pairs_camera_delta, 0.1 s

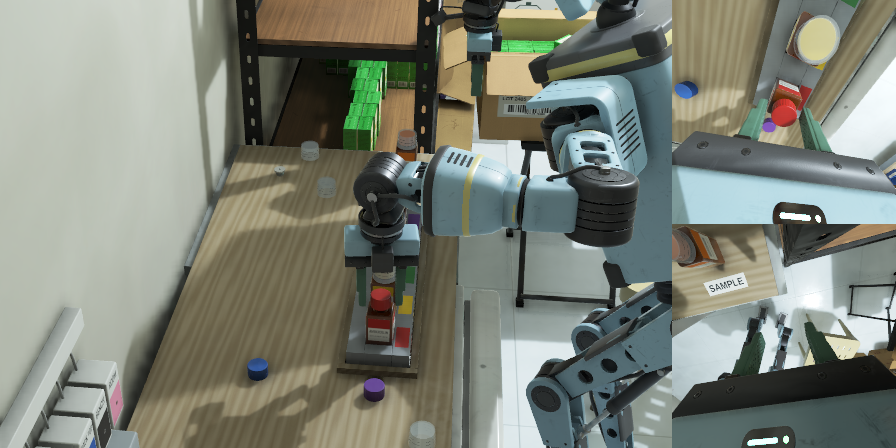R 289 -290 2107, 1 83 55, 11 -55 83, 56. L 70 113 1599, 1 84 55, 100 -2 1, 46. Base. Camera 1102, -1 -83 -55

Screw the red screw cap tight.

R: position x=+0 y=+0 z=+0 | L: position x=+0 y=-1 z=+0 rotation rx=-0.7 ry=-21.3 rz=-14.1 grip=-21 | base forward=+0 left=+0 turn_left=+0.0
